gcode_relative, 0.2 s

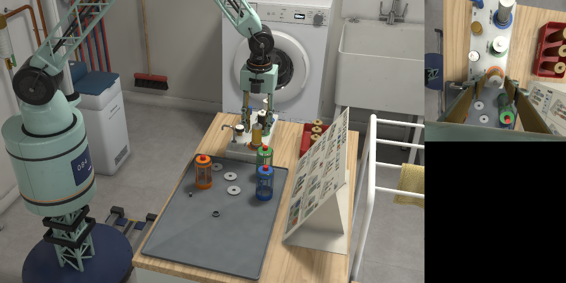R 761 226 127, 0 0 -100, 100 -1 0, 58. Base. Camera 1035 -1215 1035, -25 79 -55, 96 29 -2

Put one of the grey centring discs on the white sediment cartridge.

G91 G1 X0.0 Y0.0 Z1.7
